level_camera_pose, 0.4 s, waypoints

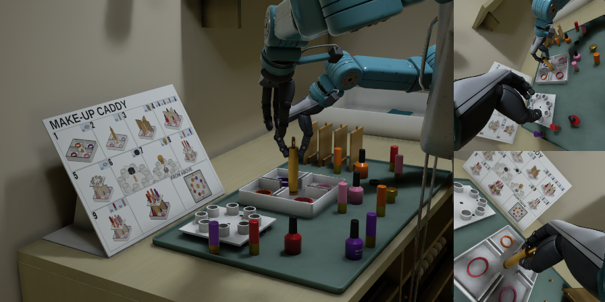R 144 437 1455, -3 100 -2, -91 -2 41, 16, tips 13 29 124, 24 60 126, 5 60 125. L 88 304 1181, 0 100 0, 21 0 -98, 35, tips 15 -22 124, 24 -72 125, 6 -72 125. Base. Camera 562, -1 28 96, 100 2 0
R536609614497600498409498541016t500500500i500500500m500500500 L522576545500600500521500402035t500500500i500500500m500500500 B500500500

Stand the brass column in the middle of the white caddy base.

R536610614497600501471498596001t504516496i499493497m500494498
